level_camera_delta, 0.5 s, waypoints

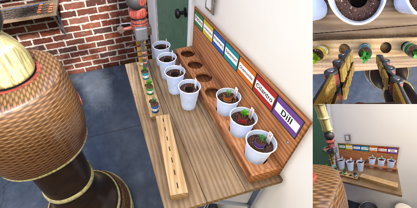R -95 597 900, 1 100 -1, 21 -1 -98, 44. Base. Camera 722, -4 70 71, 100 6 0

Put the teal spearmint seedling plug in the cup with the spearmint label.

R499555498501500501500 B500500500
